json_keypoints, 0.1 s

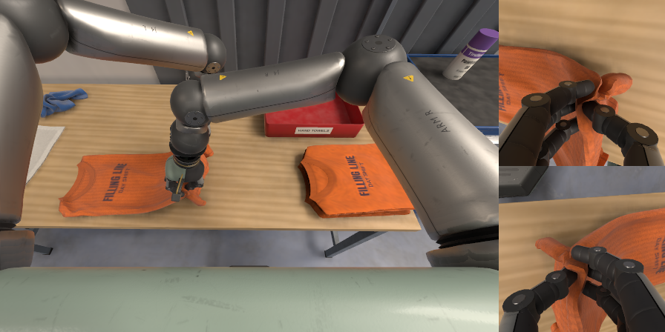R 392 194 953, -1 32 -95, 0 95 32, 6, tips 0 -13 144, 23 -1 145, 0 11 147, -23 4 146. L 579 192 950, 0 31 -95, -1 -95 -31, 3, tips 0 9 143, 23 3 144, 0 -12 146, -23 -1 146. Base. Head 0 57. Camera 126 2 1480, 54 0 -84, 0 -100 0
{"right": {"points": [392.8, 155.9, 1066.5, 392.0, 181.7, 948.6, 392.0, 206.4, 956.9], "thumb": [0.0, -12.7, 144.2], "index": [23.0, -1.3, 145.1], "middle": [0.0, 11.1, 147.1], "ring": [-23.0, 4.1, 146.1]}, "left": {"points": [579.7, 155.0, 1064.3, 579.1, 181.3, 946.7, 579.3, 203.3, 953.9], "thumb": [0.0, 9.2, 143.3], "index": [23.0, 3.2, 144.2], "middle": [0.0, -11.7, 146.3], "ring": [-23.0, -0.8, 145.7]}, "base": [0.0, 0.0, 0.000], "head": [0.000, 1.000]}

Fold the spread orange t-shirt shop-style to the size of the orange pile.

{"right": {"points": [392.0, 149.1, 1061.6, 391.1, 186.7, 947.2, 391.1, 205.1, 955.0], "thumb": [0.0, 3.1, 136.7], "index": [23.0, -6.7, 142.3], "middle": [0.0, 0.1, 142.6], "ring": [-23.0, -4.0, 142.4]}, "left": {"points": [579.0, 147.0, 1059.3, 578.3, 183.8, 944.6, 578.5, 202.3, 952.3], "thumb": [0.0, -2.6, 137.3], "index": [23.0, 5.1, 142.8], "middle": [0.0, -2.1, 142.8], "ring": [-23.0, 5.9, 142.6]}}
